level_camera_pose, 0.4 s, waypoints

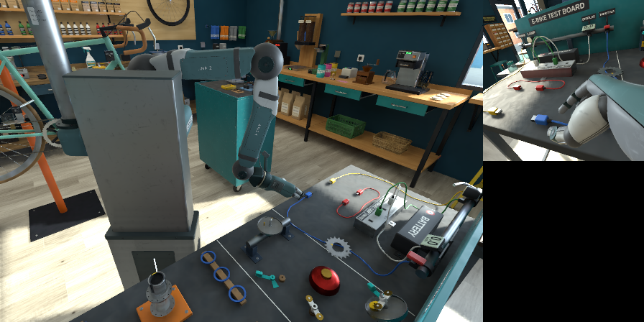R 224 554 755, 63 58 52, 64 0 -77, 16, tips 15 25 124, 15 68 126, 6 43 74. Base. Camera 597, 1 49 87, 100 -2 0
R556638439563558552564500423016t500500500i500500500m500500500 B500500500

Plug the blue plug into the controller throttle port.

R554641440562558552564500423016t500499500i500501500
